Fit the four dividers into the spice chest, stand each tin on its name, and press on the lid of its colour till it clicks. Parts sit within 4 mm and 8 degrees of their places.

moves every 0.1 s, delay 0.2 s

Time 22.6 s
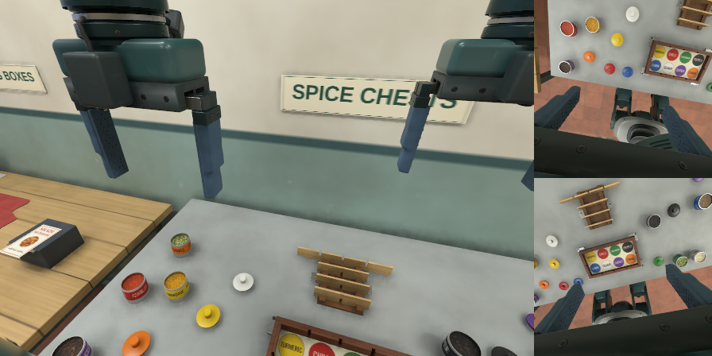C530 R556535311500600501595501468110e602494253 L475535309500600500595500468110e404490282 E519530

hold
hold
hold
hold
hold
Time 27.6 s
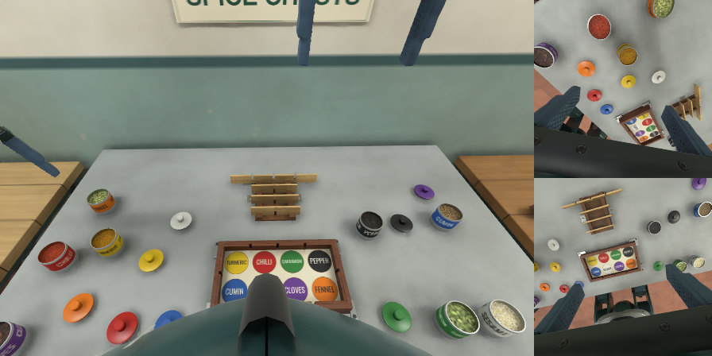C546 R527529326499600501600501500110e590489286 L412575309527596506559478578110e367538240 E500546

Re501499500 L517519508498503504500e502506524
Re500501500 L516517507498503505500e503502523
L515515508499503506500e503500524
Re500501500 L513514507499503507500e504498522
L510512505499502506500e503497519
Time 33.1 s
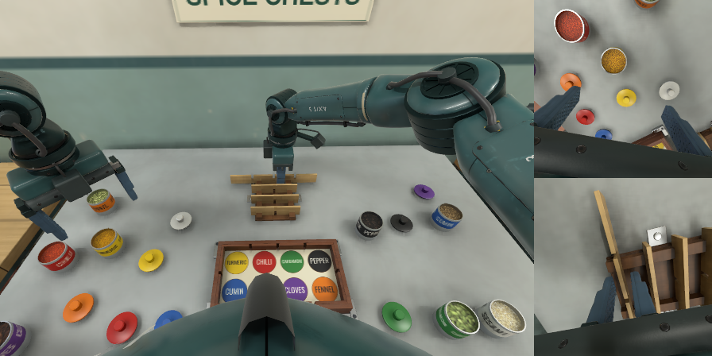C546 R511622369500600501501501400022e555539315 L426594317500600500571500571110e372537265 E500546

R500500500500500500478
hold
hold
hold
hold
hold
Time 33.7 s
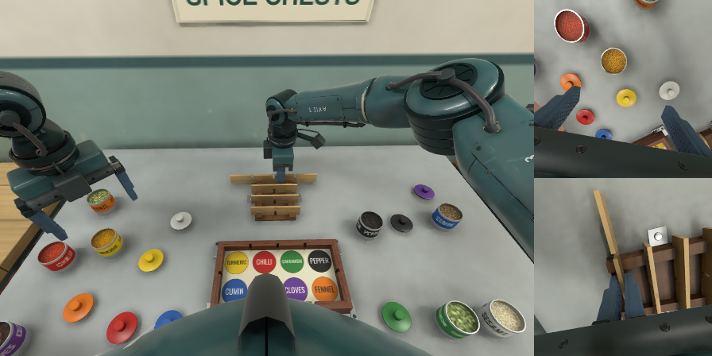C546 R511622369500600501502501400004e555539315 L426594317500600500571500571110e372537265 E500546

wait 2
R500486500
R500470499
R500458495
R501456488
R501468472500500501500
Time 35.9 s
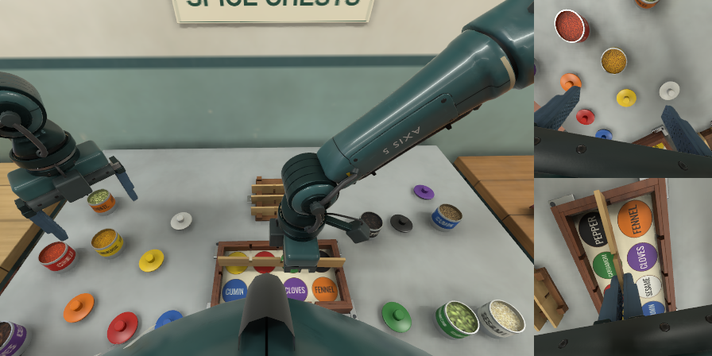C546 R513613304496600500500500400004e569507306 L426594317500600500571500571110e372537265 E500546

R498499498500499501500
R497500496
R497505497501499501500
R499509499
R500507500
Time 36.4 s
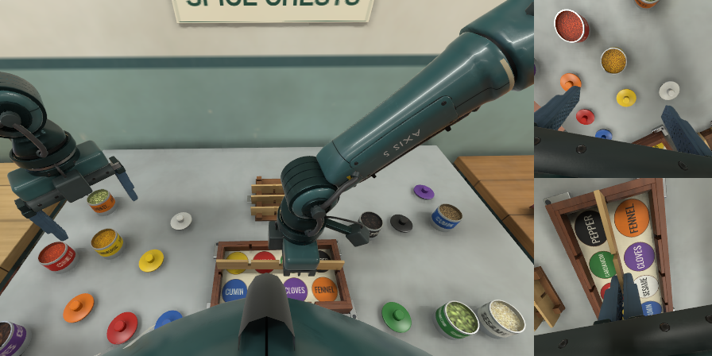C546 R512613303495600500501500400004e568507306 L426594317500600500571500571110e372537265 E500546

R500503501
R500503503
R500503505
R500503504
R501503501e506507502
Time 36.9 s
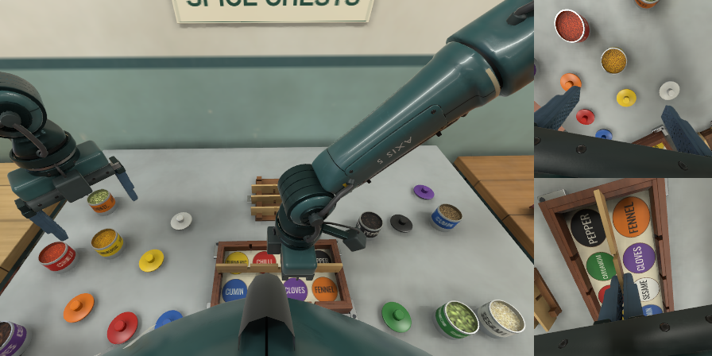C546 R512616303496600501502501400004e567509307 L426594317500600500571500571110e372537265 E500546

R502504499e507510503
R502505498e505510503
R501504496e502507503
R501504495
R501504496499500497500
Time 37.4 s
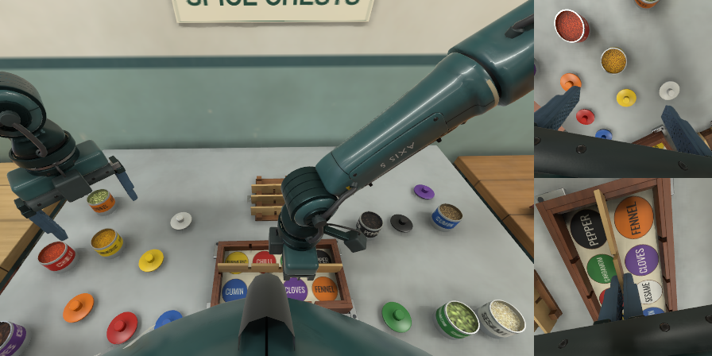C546 R512618303494600501501501400004e570512308 L426594317500600500571500571110e372537265 E500546

R500504498
R499504501499500498500
R499505502500500498500
R499506502500500498500
R499507501
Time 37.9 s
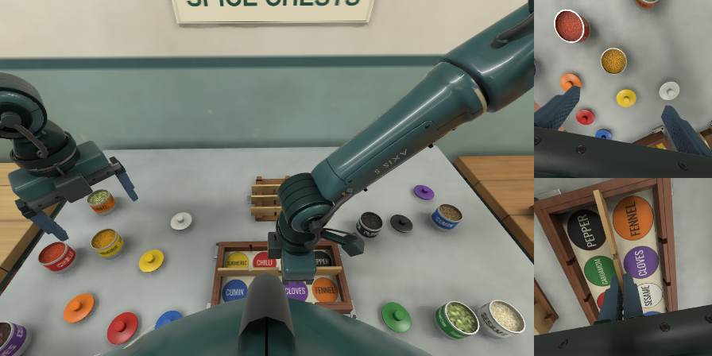C546 R512620303498600500502500400004e567514310 L426594317500600500571500571110e372537265 E500546

hold
hold
hold
R500503500500500500518
hold
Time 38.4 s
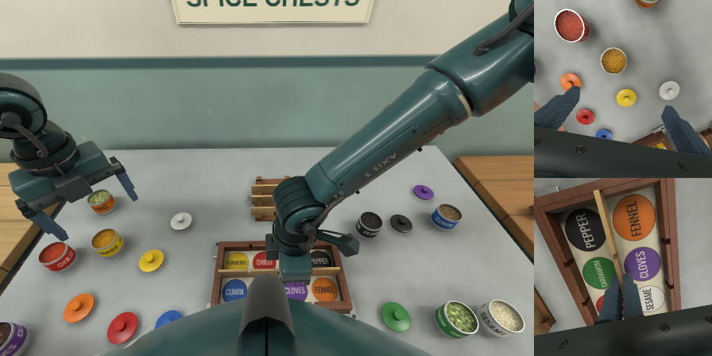C546 R512621303499600500502501400004e566515310 L426594317500600500571500571110e372537265 E500546

hold
hold
R500499500
hold
R500492500
R500480500
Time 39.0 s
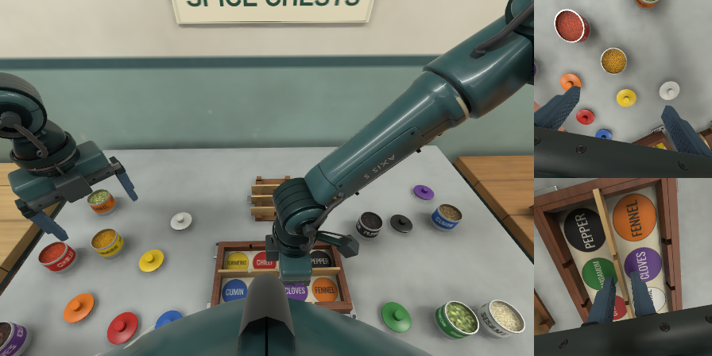C546 R512622303499600501502501400022e566515310 L426594317500600500571500571110e372537265 E500546

R500470508
R500467521
R499471535
R499482544
R499493549500500499500
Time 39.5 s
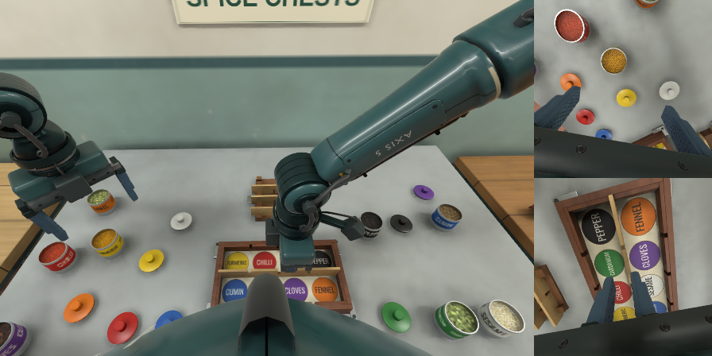C546 R512609309499600501502501400022e573509307 L426594317500600500571500571110e372537265 E500546

R499498552e497512505
R499501551e494513506
R499504551
R499506552
R499508551
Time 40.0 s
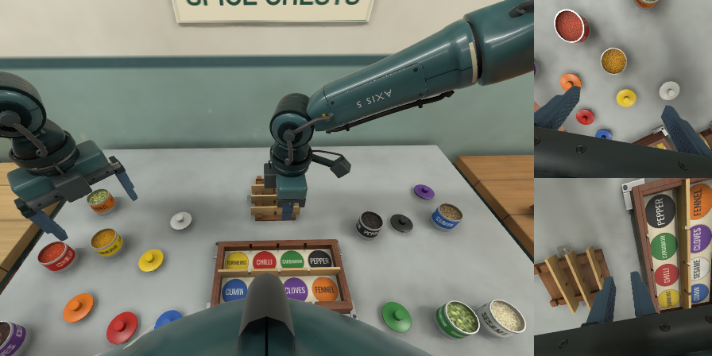C546 R512606335500600500502500400022e572516310 L426594317500600500571500571110e372537265 E500546

R499510546
R499512538
R499510525
R499506512
hold
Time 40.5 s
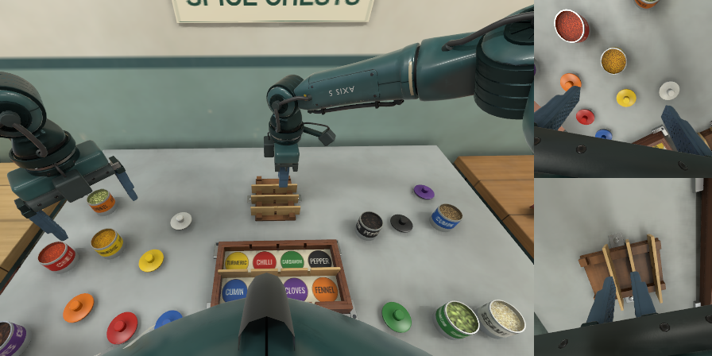C546 R511611358500600500502500400022e565528314 L426594317500600500571500571110e372537265 E500546

hold
hold
R500511500
R500521500
R500525500
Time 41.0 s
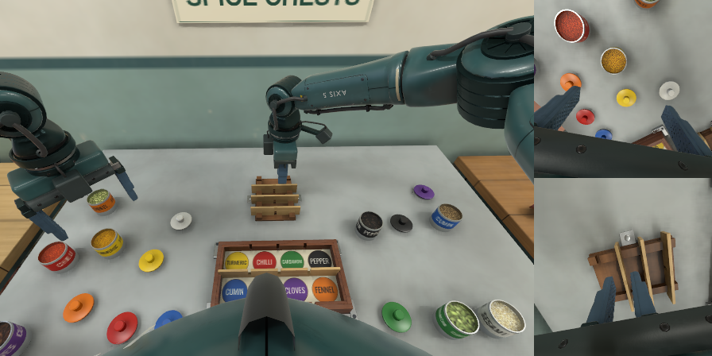C546 R511612360500600501502501400022e564529314 L426594317500600500571500571110e372537265 E500546

R500521501
R500514500
R500508500
R500503500
hold
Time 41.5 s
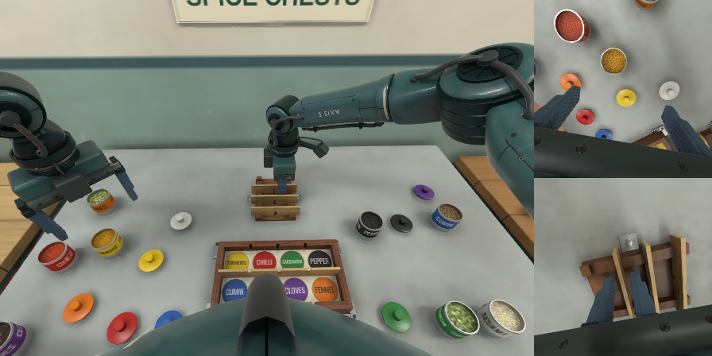C546 R511622360500600501502501400022e562535315 L426594317500600500571500571110e372537265 E500546

hold
R500500500500500500478
hold
hold
hold
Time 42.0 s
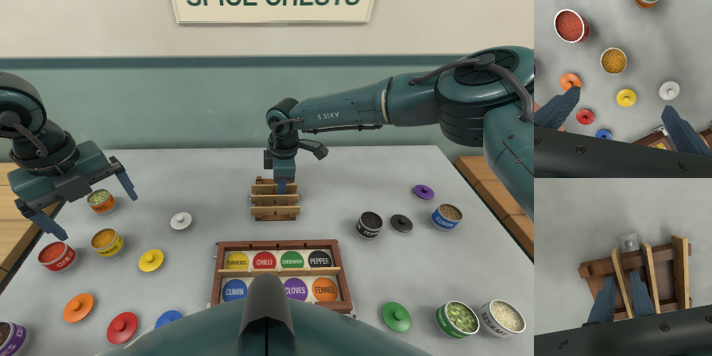C546 R511623360500600501502501400011e562536315 L426594317500600500571500571110e372537265 E500546

hold
hold
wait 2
R500486500
R500471500e503480498
R499458499501499500500e505471496
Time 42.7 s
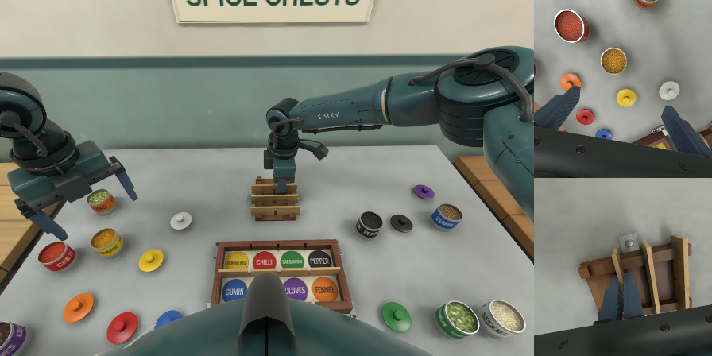C546 R511621360500600501502501400004e563534314 L426594317500600500571500571110e372537265 E500546

R498456495500496500500
R494464483499485500500
R490477470499474500500
R488489463499469501500
R488496463499469501500
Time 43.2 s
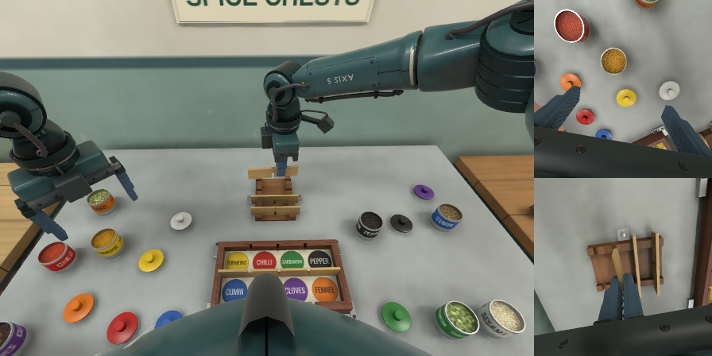C546 R509602353500600501522501403004e567521312 L426594317500600500571500571110e372537265 E500546

R487501463499468501500
R487504463499468500500e499496499
R487506462499468500500e495498500
R488507462499468500500e495499500
R488508462499468501500
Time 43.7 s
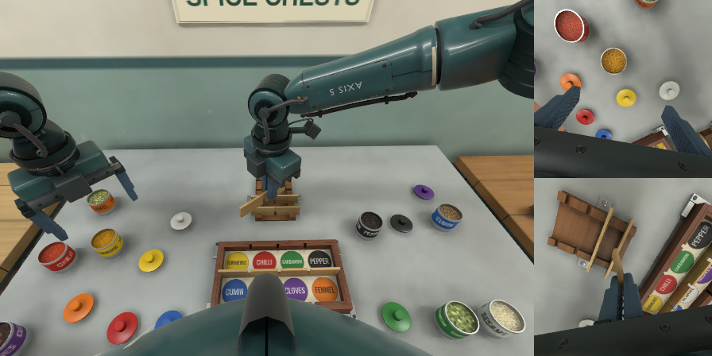C546 R502603333499600500572500431004e568519311 L426594317500600500571500571110e372537265 E500546

R488509463499469501500
R487511463499469500500
R487512464499469500500
R489512468499473500500
R492512475499479501500
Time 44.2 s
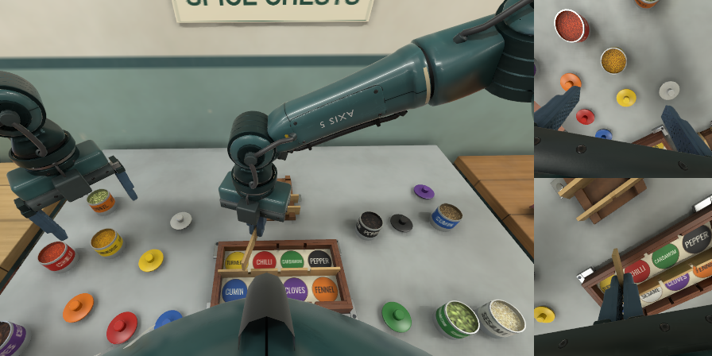C546 R495608314500600498598500482004e563521312 L426594317500600500571500571110e372537265 E500546

R496508486499488501500
R499504495
hold
hold
R501504500
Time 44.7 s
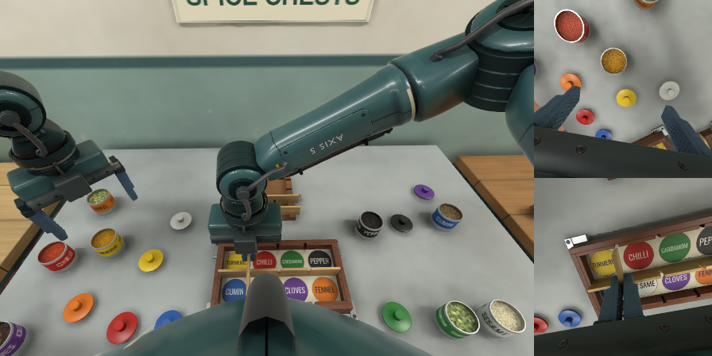C546 R493611307499600497600501502004e561523313 L426594317500600500571500571110e372537265 E500546

R501508500
R499508500e495499500
R498505500e495499500
R499504500
R501506500
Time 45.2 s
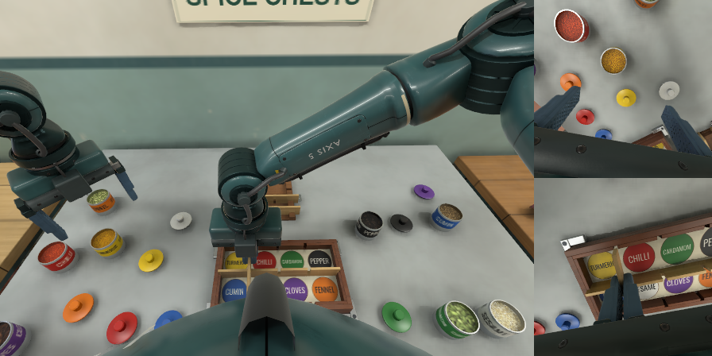C546 R493614307499600497600501502004e559524313 L426594317500600500571500571110e372537265 E500546

hold
R499502500
R498501500
R498501501
R499502501
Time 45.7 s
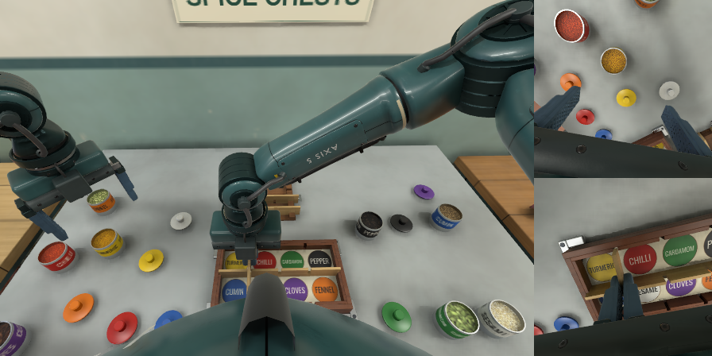C546 R493616307500600497600501502004e559525313 L426594317500600500571500571110e372537265 E500546

R499502502
R499502501
R500502501501500500500
R502503501
R503503500
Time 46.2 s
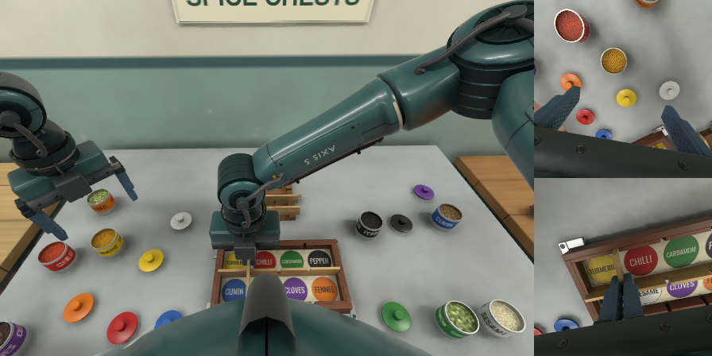C546 R493617307500600497600500502004e558526314 L426594317500600500571500571110e372537265 E500546

R503503500501500500500
R501503499502500500500
R500505499502500499500
R500507499502500499500
R500508500
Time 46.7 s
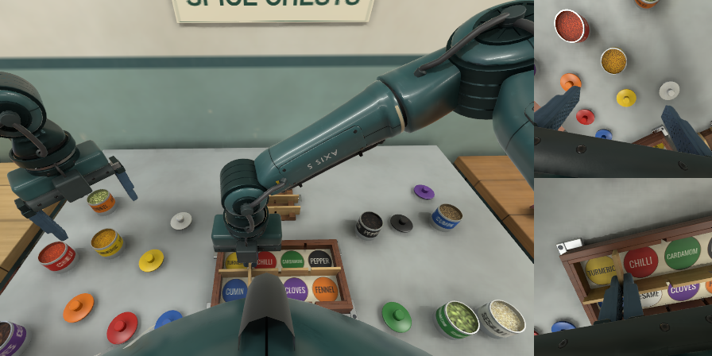C546 R493619307499600500600501502004e558526313 L426594317500600500571500571110e372537265 E500546

R500508500
R500506500
hold
hold
R500503500500500500518
hold
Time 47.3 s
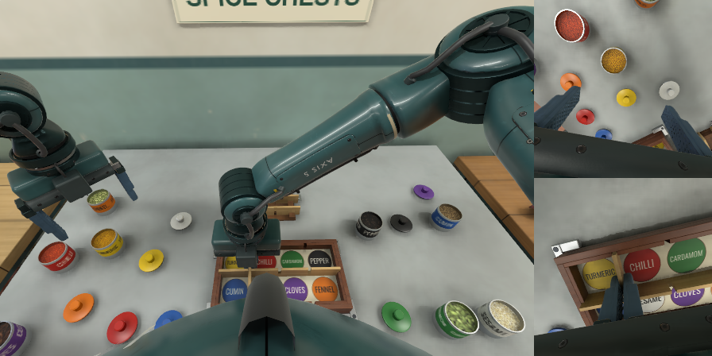C546 R493621307500600501600500502004e557527314 L426594317500600500571500571110e372537265 E500546

hold
hold
R500497500
R500485500
R500473502500502500500
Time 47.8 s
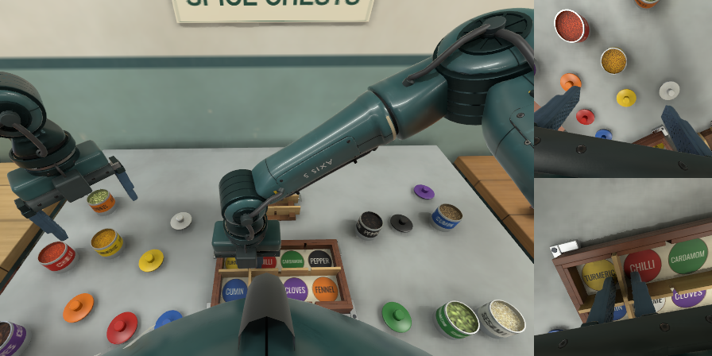C546 R493622307500600501600500502022e557527314 L426594317500600500571500571110e372537265 E500546

R504470511500512500500
R509475522500523500500
R512483530500530500500
R513492532500532500500
R514496532500533500500e511496498
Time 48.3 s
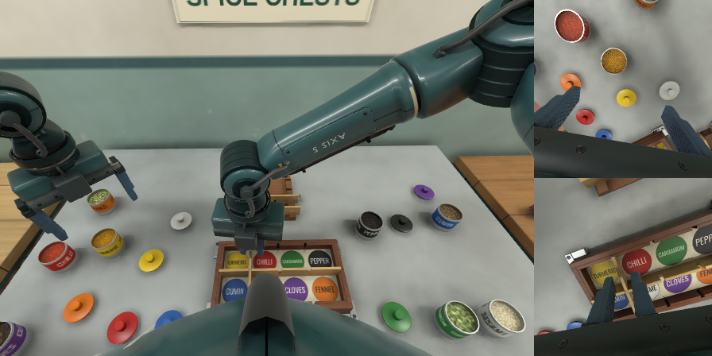C546 R495610313500600501598501480022e563520312 L426594317500600500571500571110e372537265 E500546

R513498531500533500500e509496498
R513499532500533500500
R513501532500533500500
R514502532500532500500
R514503532501533500500
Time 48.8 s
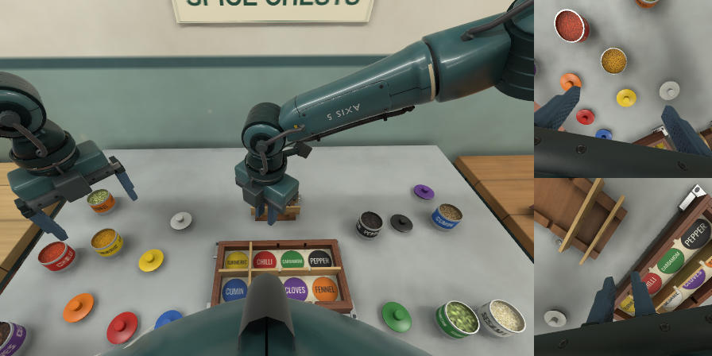C546 R502608330500600501569501428022e568520312 L426594317500600500571500571110e372537265 E500546

R513504531501532500500
R512505530500531500500
R511507527500528500500
R508508521501522500500
R504506512501512500500
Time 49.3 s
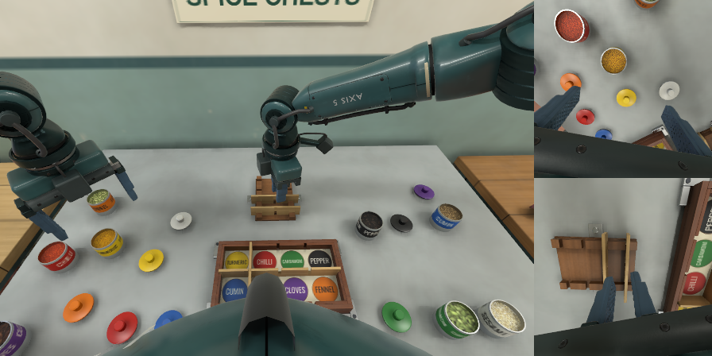C546 R510610346500600501517501401022e569524312 L426594317500600500571500571110e372537265 E500546

hold
R500500501500500500500
hold
hold
R500511500e496503501
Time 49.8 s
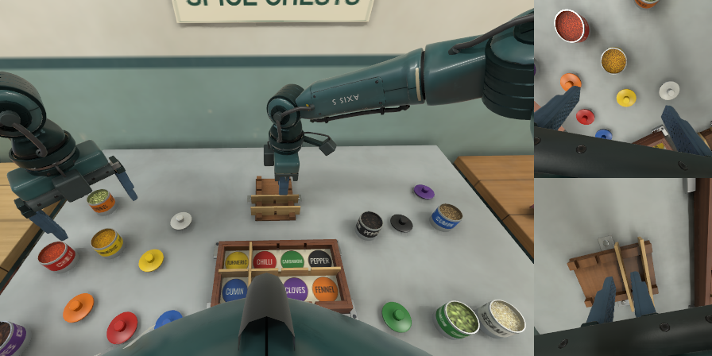C546 R511612351500600501502501400022e569525313 L426594317500600500571500571110e372537265 E500546

R500522500
R500525500
R500521500
R500514500
R500508500
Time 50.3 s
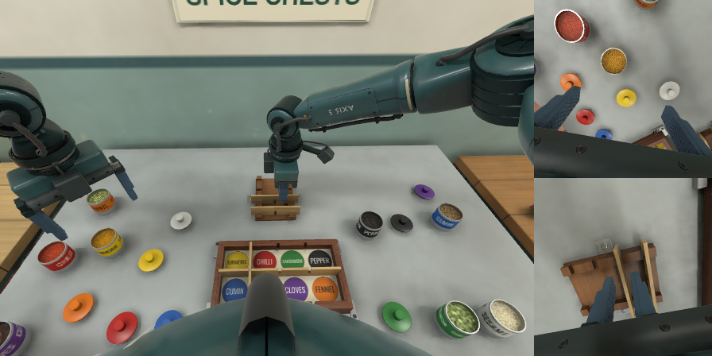C546 R511619351500600501502501400022e566530314 L426593317500600500571500571110e372537265 E500546

hold
hold
R500500500500500500478
hold
hold
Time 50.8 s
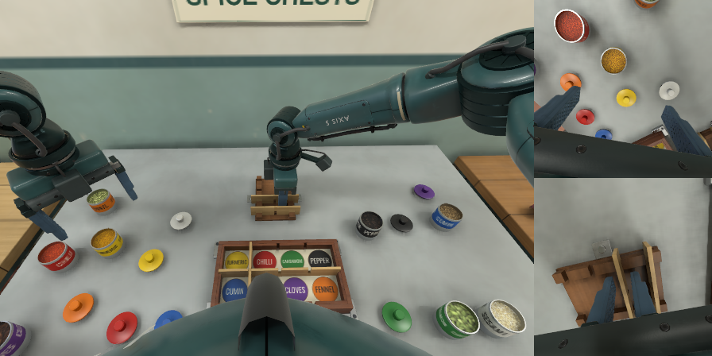C546 R511622351500600501502501400020e566531314 L426593317500600500571500571110e372537265 E500546

hold
hold
hold
hold
hold
R500487500
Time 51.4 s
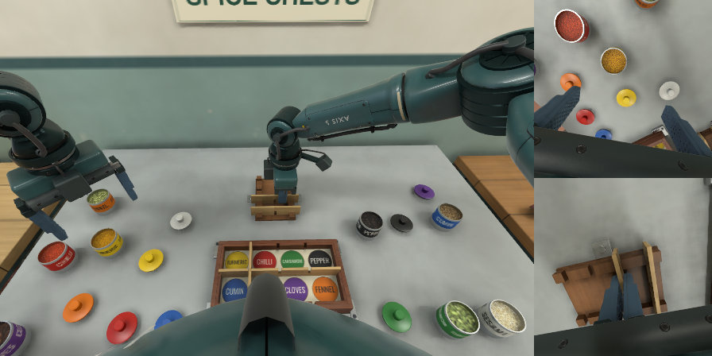C546 R511622351500600501502501400004e566531314 L426593317500600500571500571110e372537265 E500546

R500472500
R500458499500499500500
R500455495500496500500
R499463486500485500500
R498476475499474500500e510482494
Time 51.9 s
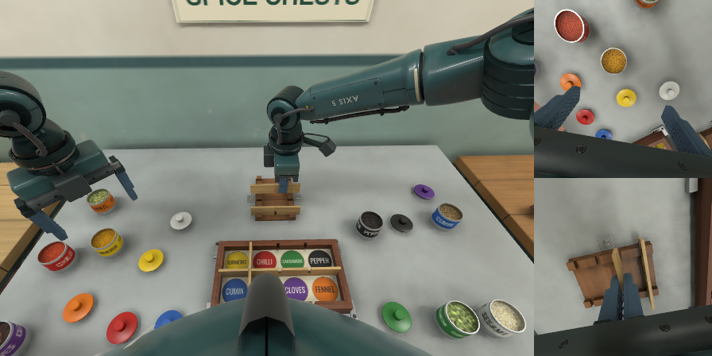C546 R511608350500600502504502400004e569523312 L426594317500600500571500571110e372537265 E500546

R498490470499469500500e509488495
R497497469499469500500
R497502469499469501500
R498503470498469501500
R498505469498468500500
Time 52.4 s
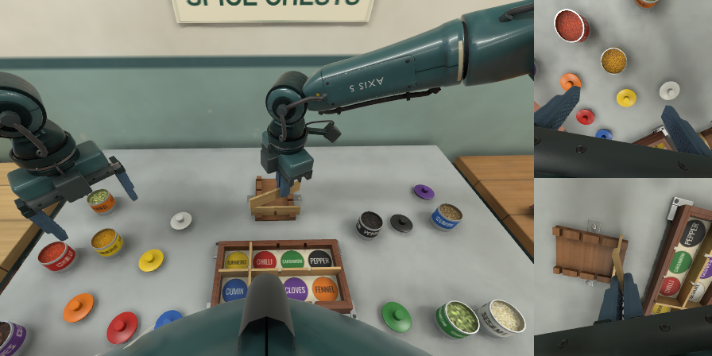C546 R510601335499600501554501416004e575517309 L426594317500600500571500571110e372537265 E500546

R498507469499468500500
R497508469499468500500e502500500
R498509469499469501500
R498511469499469501500
R498512470499470501500
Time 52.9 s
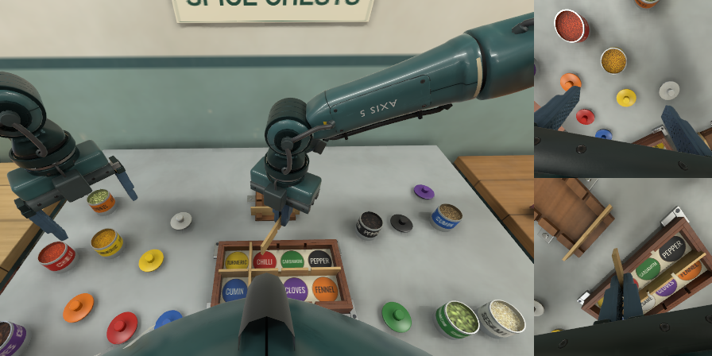C546 R509605319499600499592500460004e576518309 L426594317500600500571500571110e372537265 E500546

R498513474499473500500
R498513479499478500500
R499508488500488500500
hold
R500500500500500500500
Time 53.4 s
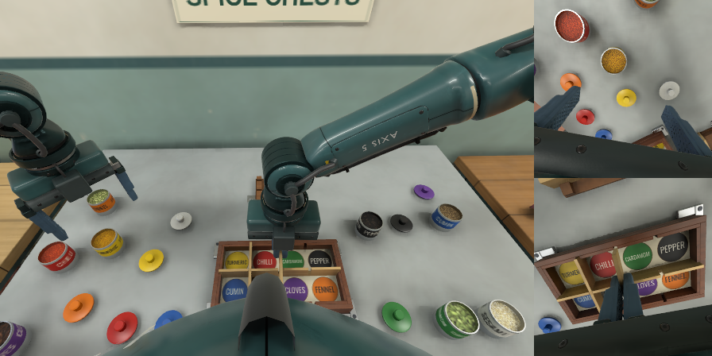C546 R508611307500600497600500502004e575522311 L426594317500600500571500571110e372537265 E500546

hold
R500501500
R500504501
R500508501
R499507501
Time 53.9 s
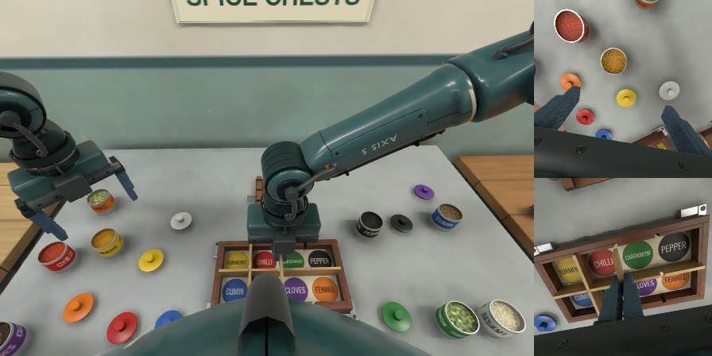C546 R508612307500600497600500502004e574522311 L426594317500600500571500571110e372537265 E500546

R499505500e496500501
R500505500e496498500
R501506500e499502501
R500504500e500503501
R499502500
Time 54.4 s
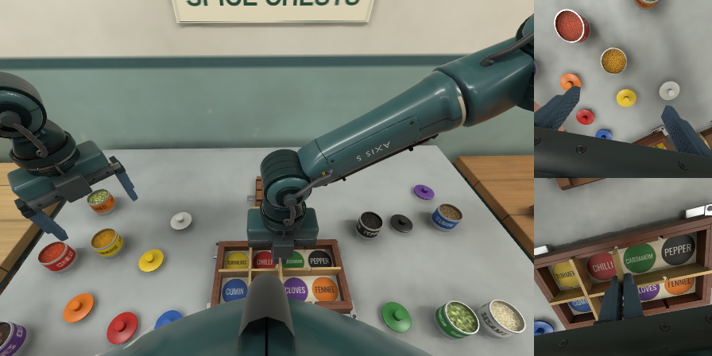C546 R508616307500600497600500502004e573523312 L426594317500600500571500571110e372537265 E500546

hold
R498501501
R499502501
R499502502
R499502501
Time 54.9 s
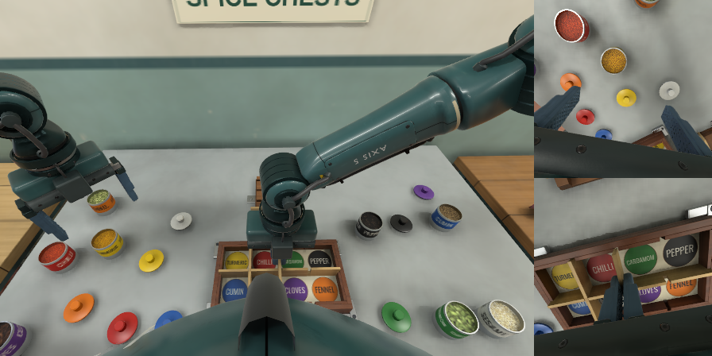C546 R507617307500600497600500501004e572524312 L426594317500600500571500571110e372537265 E500546

R500502501
R502503501
R503503500501500501500
R503503500502500500500
R501503499502500500500
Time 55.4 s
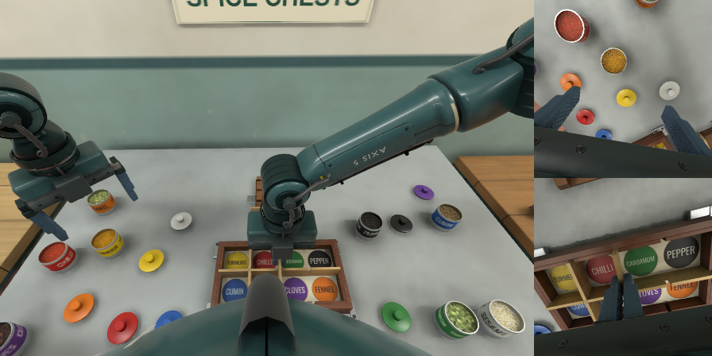C546 R508618307499600498600501502004e573525312 L426594317500600500571500571110e372537265 E500546

R500505499502500499500
R500507499
R500509500501500500500
R500509500
R500505500
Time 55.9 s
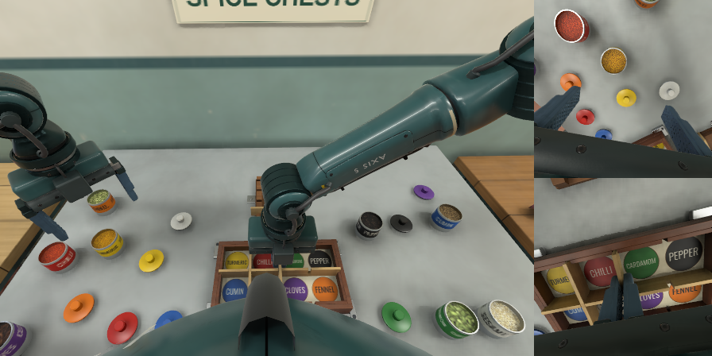C546 R508621307499600501600501502004e572526312 L426594317500600500571500571110e372537265 E500546

hold
hold
R500503500500500500518
hold
hold
hold
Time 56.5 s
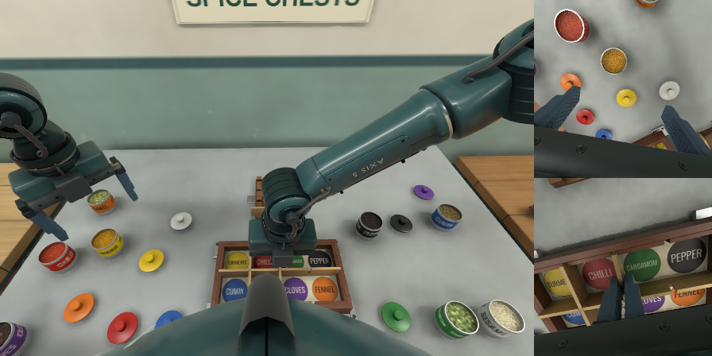C546 R508622307499600501600501502015e571527313 L426594317500600500571500571110e372537265 E500546

hold
hold
R500492500
R500479500
R500473506500507500500
R501478515500519500500
